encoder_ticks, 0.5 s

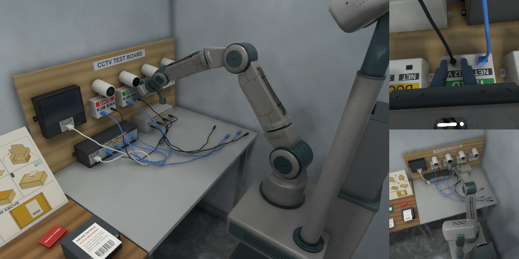R joints 9 35 13 83 -22 13 16, 803 -1 208, 76 1 -65, -3 100 -1, 25. Torso joints 422. Base. Camera -84 785 717, 49 -71 -51, -81 -59 3
2148,2446,2192,2997,1794,2201,2229,25,422,0,0,2048

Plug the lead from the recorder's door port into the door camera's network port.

2111,2373,2138,3068,1799,2225,2279,25,422,0,0,2048
